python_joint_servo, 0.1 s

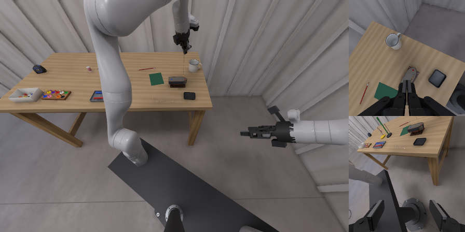R joints 1 9 -1 117 -52 65 79, 377 -97 1044, -1 72 -70, 80 -41 -43, 85. L joints -15 26 -15 61 8 71 28, 669 394 1141, 39 3 -92, -41 -89 -21, 1. Camera 5 39 1496, 48 31 -82, 55 -84 0
right.servo_j([0.018, 0.151, -0.018, 2.038, -0.907, 1.136, 1.379])
right.gripper.move(0.085)
left.servo_j([-0.256, 0.455, -0.262, 1.061, 0.139, 1.239, 0.491])
left.gripper.move(0.001)

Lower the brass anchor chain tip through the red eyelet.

right.servo_j([0.017, 0.152, -0.017, 2.038, -0.907, 1.138, 1.380])
left.servo_j([-0.225, 0.504, -0.254, 0.986, 0.155, 1.262, 0.478])
left.gripper.move(0.000)
